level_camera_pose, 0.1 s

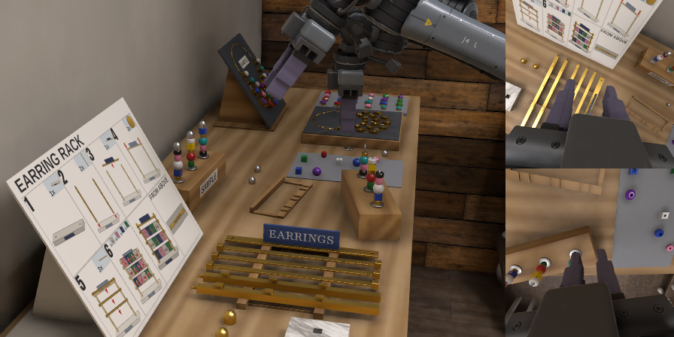R 204 496 1536, 0 100 -1, 5 1 100, 21. L 41 328 1215, -57 82 -3, -5 -1 100, 40. Base. Camera 655, 0 36 93, 100 -1 0
R551624634500600499505501600021 L510582554443582497495499600040 B500500500

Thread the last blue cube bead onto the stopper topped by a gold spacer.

R543629643500600500510501599024
